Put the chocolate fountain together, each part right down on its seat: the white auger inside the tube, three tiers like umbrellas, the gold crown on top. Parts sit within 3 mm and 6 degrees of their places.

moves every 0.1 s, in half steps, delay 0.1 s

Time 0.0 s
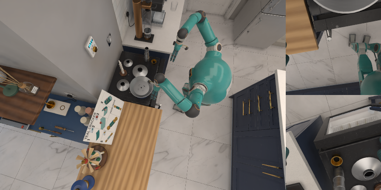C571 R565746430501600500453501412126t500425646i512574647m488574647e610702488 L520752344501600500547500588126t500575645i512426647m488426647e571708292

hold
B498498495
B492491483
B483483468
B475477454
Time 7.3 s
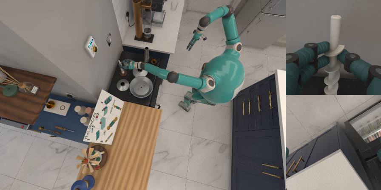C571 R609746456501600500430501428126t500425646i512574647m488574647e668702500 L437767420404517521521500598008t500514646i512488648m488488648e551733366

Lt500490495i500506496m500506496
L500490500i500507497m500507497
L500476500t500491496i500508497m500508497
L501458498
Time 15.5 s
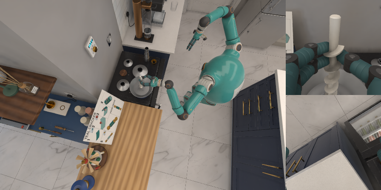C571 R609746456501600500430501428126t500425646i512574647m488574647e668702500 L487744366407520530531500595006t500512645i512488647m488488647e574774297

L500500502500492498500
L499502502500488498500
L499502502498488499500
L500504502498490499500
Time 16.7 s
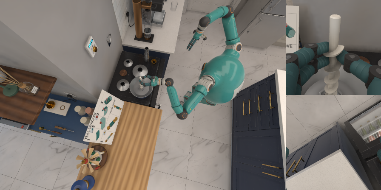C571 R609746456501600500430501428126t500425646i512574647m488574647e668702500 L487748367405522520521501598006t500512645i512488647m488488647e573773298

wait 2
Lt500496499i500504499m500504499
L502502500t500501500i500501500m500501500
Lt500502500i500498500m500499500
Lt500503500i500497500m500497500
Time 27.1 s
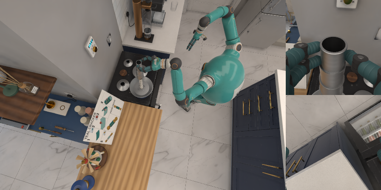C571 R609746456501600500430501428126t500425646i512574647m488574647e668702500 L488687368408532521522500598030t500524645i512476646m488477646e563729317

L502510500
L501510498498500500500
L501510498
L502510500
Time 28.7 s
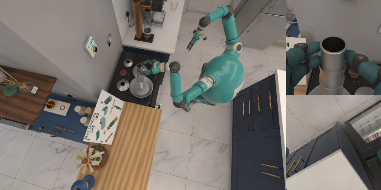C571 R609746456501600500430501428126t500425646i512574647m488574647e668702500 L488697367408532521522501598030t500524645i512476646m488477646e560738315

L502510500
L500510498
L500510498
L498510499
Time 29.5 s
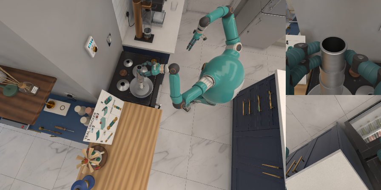C571 R609746456501600500430501428126t500425646i512574647m488574647e668702500 L488701367408532521522501598030t500524645i512476646m488477646e560742314

hold
hold
L500508500
L500516500
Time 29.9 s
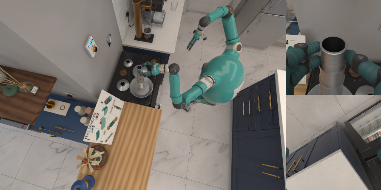C571 R609746456501600500430501428126t500425646i512574647m488574647e668702500 L488701367408532521522501598030t500524645i512476646m488477646e560742314

L498524499
L498528499
L500538500
L502548501
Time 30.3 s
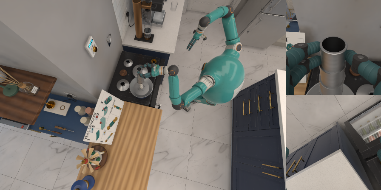C571 R609746456501600500430501428126t500425646i512574647m488574647e668702500 L488707367408532521522501598030t500524645i512476646m488477646e559747313

L500558500
L500564500
L500566500
L500566500
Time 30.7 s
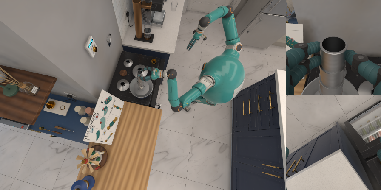C571 R609746456501600500430501428126t500425646i512574647m488574647e668702500 L488720367408532521522501598030t500524645i512476646m488477646e559757311

L500566500500500498500
L502564500
L502548500
L500530500
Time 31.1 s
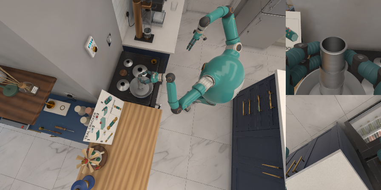C571 R609746456501600500430501428126t500425646i512574647m488574647e668702500 L488735366408533521522501598030t500524645i512476646m488477646e562771309

L500514500
hold
hold
hold
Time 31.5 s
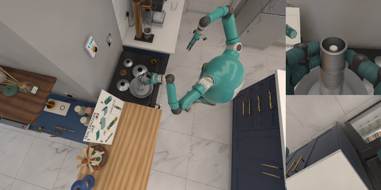C571 R609746456501600500430501428126t500425646i512574647m488574647e668702500 L488737366408533521522501598030t500524645i512476646m488477646e562773309

L500500500
L500506500
L502510500
L502512500
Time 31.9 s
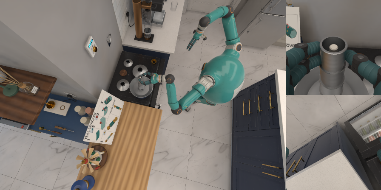C571 R609746456501600500430501428126t500425646i512574647m488574647e668702500 L488738366408533521522501598030t500524645i512476646m488477646e562773309

L500510500
L500510500
L500512500
L500512500
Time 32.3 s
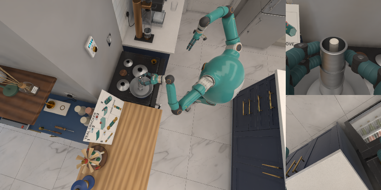C571 R609746456501600500430501428126t500425646i512574647m488574647e668702500 L488740366408533521522501598030t500524645i512476646m488477646e563775308

L500510502
L502510501
L502510500
L500510498
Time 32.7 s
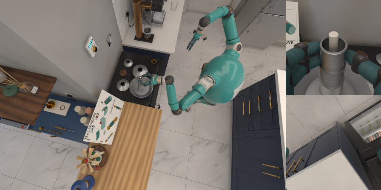C571 R609746456501600500430501428126t500425646i512574647m488574647e668702500 L488743367408533521522501598030t500524645i512476646m488477646e564777308

L500508500
L500504500
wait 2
Lt500492498i500506499m500506499
L500500500t500499500i500501500m500500501
Lt500501500i500498500m500498500
Lt500503500i500497500m500497500
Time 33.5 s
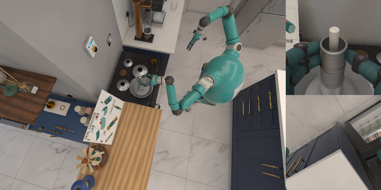C571 R609746456501600500430501428126t500425646i512574647m488574647e668702500 L488744366408533521522501598032t500525646i512475647m488475647e564778308

L510500498t500504499i500496499m500496499
L521500495t500508500i500493500m500493500
L541496492t500516500i500485500m500485500
L557496488t500517500i500483500m500483500
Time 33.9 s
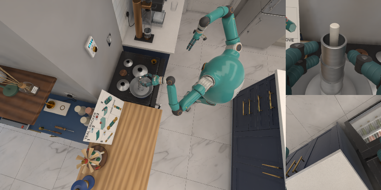C571 R609746456501600500430501428126t500425646i512574647m488574647e668702500 L491744366408533521522501598043t500531645i512470646m488470647e565779307

L565500486t500513500i500487500
L565502486t500507500
L551504489
L531504492
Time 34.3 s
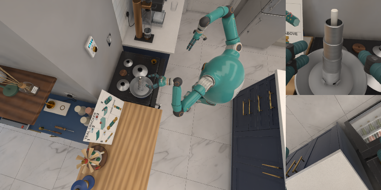C571 R609746456501600500430501428126t500425646i512574647m488574647e668702500 L505744363408532521522501598073t500546645i512455647m488456647e568783305

hold
L502500500
hold
hold
L500500500
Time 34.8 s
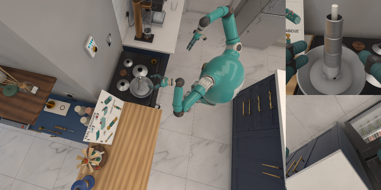C571 R609746456501600500430501428126t500425646i512574647m488574647e668702500 L508744362408533520522501598074t500546646i512455646m488455647e569784305

B502503505
B505507513
B508512522
B512517531
B515522540
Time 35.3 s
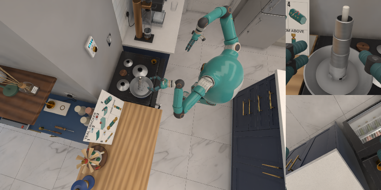C571 R604746453500600500433500426126t500425646i512574647m488574647e661702499 L506744356407533517518501598074t500546646i512455647m488455647e569784300

B517526548
B519530554
B522533559
B523535564
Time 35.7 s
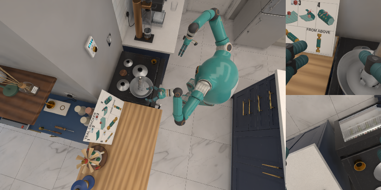C571 R584746440501600500444500417126t500425646i512574647m488574647e634702492 L500744329406533504505501600074t500546646i512455647m488455647e570784283

B524537567
B524539569
B525540570
B524539570
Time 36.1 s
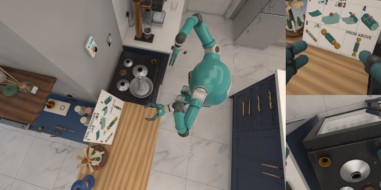C571 R555746412501600500464501407126t500425646i512574647m488574647e588702472 L498744285407533483482501598074t500546646i512455647m488455647e578784253

B524538568
B523536565
B521533561
B519530556
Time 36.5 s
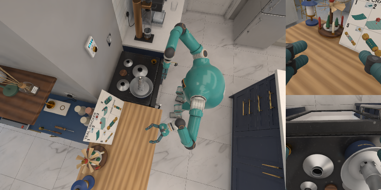C571 R537746385501600501481501402126t500425646i512574647m488574647e563702454 L504744250412533467465501594074t500546646i512455646m488455647e586784236

B518527549
B516523541
B513518534
B509513525
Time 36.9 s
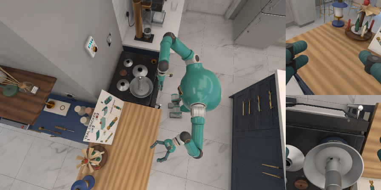C571 R526746360500600501496501400126t500425646i512574647m488574647e541702432 L513745222418533454451501587074t500546646i512455646m488455647e597784221

B506509516
B502504507
hold
hold
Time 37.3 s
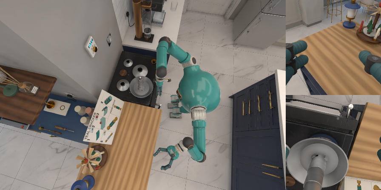C571 R523746351500600501502501400126t500425646i512574647m488574647e534702424 L518745212420533449447501585074t500546646i512455646m488455647e602784216

hold
hold
hold
hold
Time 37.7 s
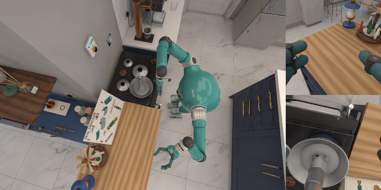C571 R523746352500600501501501400126t500425646i512574647m488574647e535702424 L518744213420533449447501585074t500546646i512455646m488455647e602784216

hold
R495504512t500507500i500493500m500493500
R489510523t500512500i500488500m500488500
R479520547499500502500t500511500i500489500m500489500
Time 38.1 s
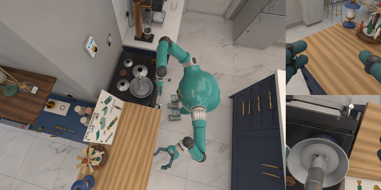C571 R523746352500600501501501400126t500426646i512572647m488572647e534702425 L518744213420533449447501585074t500546646i512455646m488455647e602784216

R471528567499500504500t500509499i500490499m500490499
R463536583498500507500t500507500i500489500m500489500e508526581
R461540590498500509500t500506500i500489500m500489500e516528587
R462542594498498509500t500506500i500488500m500488500e520534588
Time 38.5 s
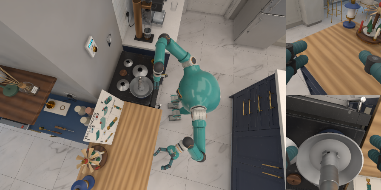C571 R517752365497600499501499400101t500440646i512558647m488558647e535707438 L518744213420533449447501585074t500546646i512455646m488455647e602784216

R464544594498498509500t500506500i500489500m500489500e525538584
R464544594498500509500t500507500i500496500m500496500e531538581
R463546592498500509500t500508500i500496500m500496500e535536576
R463546592499500511500t500509500
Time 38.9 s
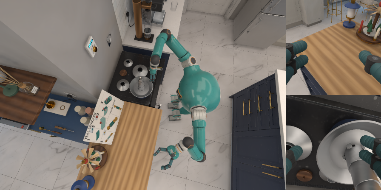C571 R509761386491600497502498400081t500447646i512545647m488545647e540715457 L518744213420533450447501585074t500546646i512455646m488455647e602784216

R466548593499500511500t500501500i500496500m500496500
R466548593498500509500t500509500i500488499m500488499
R465550591498498509500t500502500i500499500m500499500
R464554587498498509500t500503500i500498500m500498500
